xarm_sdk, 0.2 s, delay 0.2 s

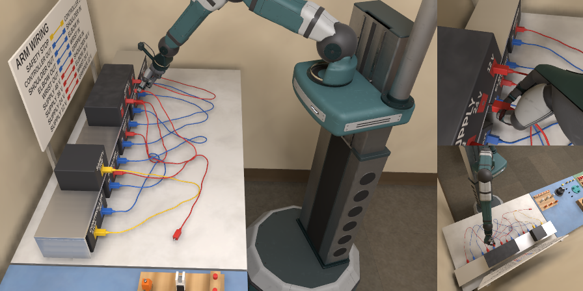R 605 -430 939, 69 19 -69, -34 -76 -55, 4, tips 16 32 124, 16 57 125, 7 45 62. Base. Camera 696 918 1814, -22 -72 -66, -96 28 1
arm.set_servo_cartesian([604.6, -430.1, 939.1, -141.4, -27.5, -44.4])
arm.set_gripper_position(39)
arm.move_thumb(16.1, 31.9, 123.8)
arm.move_index(15.9, 57.5, 125.4)
arm.move_middle(6.7, 45.2, 62.0)
base.move(0.0, 0.0, 0.0)

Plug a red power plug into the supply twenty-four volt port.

arm.set_servo_cartesian([609.3, -431.8, 938.9, -141.4, -27.3, -44.1])
arm.set_gripper_position(0)
arm.move_thumb(17.6, 46.5, 119.0)
arm.move_index(18.6, 42.8, 119.8)
arm.move_middle(6.6, 45.2, 61.9)
